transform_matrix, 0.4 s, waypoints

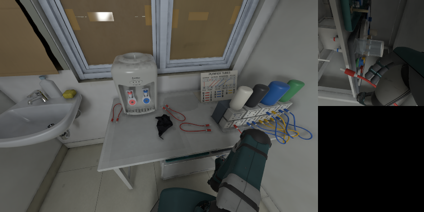R 418 -233 538, 31 -76 -57, 95 21 23, 30, tips 15 24 125, 21 69 126, 4 69 125. Base. Camera 22 190 1397, 73 15 -66, 20 -98 0
matrix: 0.056 0.949 0.309 0.418 0.617 0.210 -0.758 -0.233 -0.785 0.233 -0.574 0.538; gripper: 0.030; thumb: 0.015 0.024 0.125; index: 0.021 0.069 0.126; middle: 0.004 0.069 0.125
base: 0.000 0.000 0.000

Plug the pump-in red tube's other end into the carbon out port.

matrix: 0.051 0.948 0.315 0.468 0.683 0.197 -0.703 -0.238 -0.729 0.252 -0.637 0.500; thumb: 0.015 0.023 0.125
